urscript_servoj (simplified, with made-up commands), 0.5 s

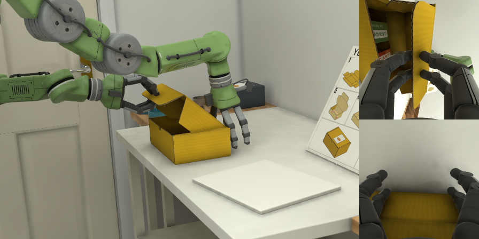R joints -20 37 8 47 151 98 -100, 643 7 36, 17 7 -98, 1 -100 -7, 105, tips 19 -61 147, 18 61 147, -18 61 147, -18 -62 146. L joints -48 -34 12 117 95 60 57, 447 65 163, 97 1 -22, 22 0 97, 2, tips 18 7 141, 18 -11 144, -18 -11 145, -18 9 141. Torso joints 801. Base. Camera 10 -1473 467, 30 92 -23, 94 -33 -7
right: servoj([-0.3432, 0.6417, 0.1428, 0.8224, 2.6326, 1.7053, -1.7531])
right: rq_move(42)
right: set_thumb([0.019, -0.061, 0.147])
right: set_index([0.018, 0.061, 0.147])
right: set_middle([-0.018, 0.061, 0.147])
right: set_ring([-0.018, -0.062, 0.146])
left: servoj([-0.8387, -0.6009, 0.2071, 2.0496, 1.6509, 1.0457, 0.9902])
left: rq_move(250)
left: set_thumb([0.018, 0.007, 0.141])
left: set_index([0.018, -0.011, 0.144])
left: set_middle([-0.018, -0.011, 0.145])
left: set_ring([-0.018, 0.009, 0.141])
set_torso([0.801])
set_base([0.000, 0.000, 0.0000])

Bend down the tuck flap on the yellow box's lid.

right: servoj([-0.3428, 0.6394, 0.1435, 0.8256, 2.6347, 1.7019, -1.7544])
right: rq_move(41)
right: set_middle([-0.018, 0.060, 0.146])
left: servoj([-0.6346, -0.5891, 0.6834, 2.1016, 2.1164, 1.8865, -0.1012])
left: rq_move(178)
left: set_thumb([0.018, 0.029, 0.146])
left: set_index([0.018, -0.029, 0.147])
left: set_middle([-0.018, -0.029, 0.147])
left: set_ring([-0.018, 0.030, 0.146])
set_base([0.000, 0.000, 0.0005])
